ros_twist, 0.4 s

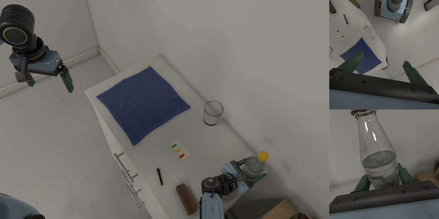R 418 -725 85, 62 -77 -17, -78 -63 1, 64. L 420 -39 417, 0 0 -100, 0 100 0, 110. Camera 10 -444 1006, 54 9 -83, 18 -98 1

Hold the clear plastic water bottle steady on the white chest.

right_twist: {linear: {x: 0.000, y: -0.002, z: 0.000}, angular: {x: 0.00, y: 0.00, z: 0.00}}
right_gripper: {position: 0.058}
left_twist: {linear: {x: 0.000, y: 0.000, z: 0.000}, angular: {x: 0.00, y: 0.00, z: 0.00}}
left_gripper: {position: 0.110}
